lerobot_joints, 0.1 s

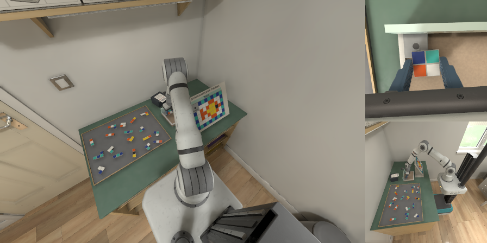R joints 23 55 92 18 22 -43, 645 -226 66, 23 2 -97, 7 -100 -1, 43. Torso joints 561. Base. Head -36 51. Camera -14 106 827, 51 -37 -78, -58 -81 0
{"j1.pos": 23.4, "j2.pos": 54.5, "j3.pos": 92.5, "j4.pos": 17.8, "j5.pos": 22.0, "j6.pos": -43.5, "grip.pos": 39, "t1.pos": 561.1, "forward.pos": 0.0, "left.pos": 0.0, "turn_left.pos": 0.0, "pan.pos": -35.6, "tilt.pos": 51.0}

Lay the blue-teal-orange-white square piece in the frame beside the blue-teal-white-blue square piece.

{"j1.pos": 28.5, "j2.pos": 58.4, "j3.pos": 83.2, "j4.pos": 15.7, "j5.pos": 27.7, "j6.pos": -43.8, "grip.pos": 36, "t1.pos": 561.1, "forward.pos": -0.1, "left.pos": 0.0, "turn_left.pos": 0.0, "pan.pos": -35.6, "tilt.pos": 51.0}
